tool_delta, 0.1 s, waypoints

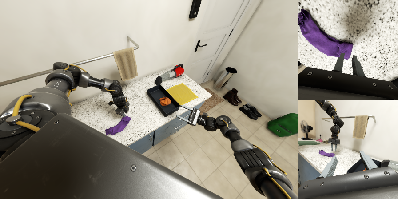R 216 600 363, -90 -9 42, 42 -38 82, 70. L -197 717 408, 0 100 0, 39 0 92, 25. Base. Head 25 52. Camera 1042, 0 79 62, 100 0 0

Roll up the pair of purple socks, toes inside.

R500500500500500499500 L500501510501500500515 B500500500 E499500
